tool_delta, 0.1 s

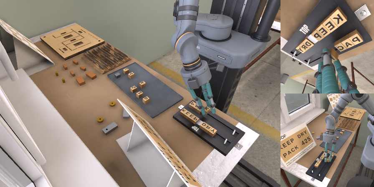R 258 614 552, 39 88 -25, -55 45 70, 31. Base. Camera 1474, -2 69 73, 100 3 0

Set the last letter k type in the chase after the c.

R500502508501500500495 B500500500
